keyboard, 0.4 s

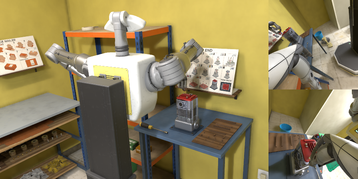R 286 563 1616, 4 100 -4, 10 -4 -99, 0, tips 19 45 121, 20 58 123, 7 49 68, -11 46 61. L -192 701 1605, 0 100 0, -93 0 36, 74, tips 9 10 133, 16 -112 134, 6 -47 81, -11 -43 72. Base. Camera 817, -2 31 95, 100 8 0

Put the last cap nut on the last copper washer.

R> d5 r2 s4 e8 z5 thumb -2 -7 2 index -1 6 1 middle -1 -1 8 ring 0 -1 7
